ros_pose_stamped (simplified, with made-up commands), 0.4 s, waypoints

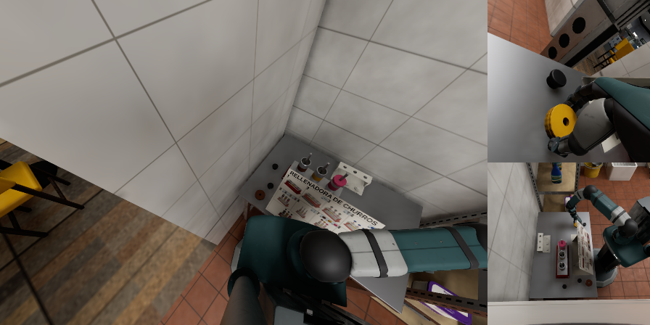R 173 -410 17, 9 5 -99, -42 91 0, 54, tips 15 13 125, 24 81 125, 7 81 125. Base. Camera 5 189 931, 49 12 -86, 24 -97 0
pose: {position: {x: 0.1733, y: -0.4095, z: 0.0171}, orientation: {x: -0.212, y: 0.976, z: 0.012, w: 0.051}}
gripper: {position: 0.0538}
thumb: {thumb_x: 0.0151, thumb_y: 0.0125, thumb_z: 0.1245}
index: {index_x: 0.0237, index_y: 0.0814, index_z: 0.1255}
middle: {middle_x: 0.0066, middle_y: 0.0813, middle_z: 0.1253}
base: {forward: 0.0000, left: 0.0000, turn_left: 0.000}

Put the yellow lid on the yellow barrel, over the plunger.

pose: {position: {x: 0.1733, y: -0.4096, z: 0.0551}, orientation: {x: -0.218, y: 0.975, z: 0.009, w: 0.052}}
gripper: {position: 0.0388}
thumb: {thumb_x: 0.0161, thumb_y: 0.0275, thumb_z: 0.1225}
index: {index_x: 0.0227, index_y: 0.0719, index_z: 0.1245}
middle: {middle_x: 0.0066, middle_y: 0.0723, middle_z: 0.1231}
base: {forward: 0.0002, left: 0.0000, turn_left: 0.001}
